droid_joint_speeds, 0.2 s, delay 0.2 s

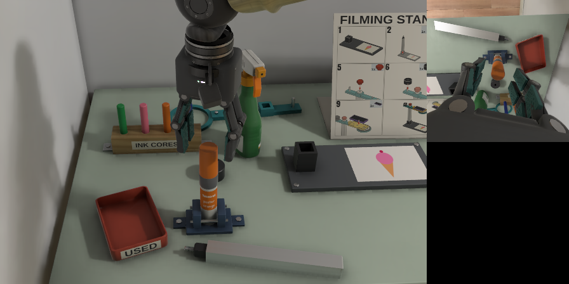R joints 124 6 48 76 135 68 88, 841 73 183, 1 0 -100, 63 77 1, 59. Torso joints 427. Camera 277 315 663, 72 -32 -62, -40 -92 0

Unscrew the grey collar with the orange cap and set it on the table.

[-0.11, -0.01, -0.05, 0.04, -0.07, -0.13, 0.04, 0.62, 0.000]
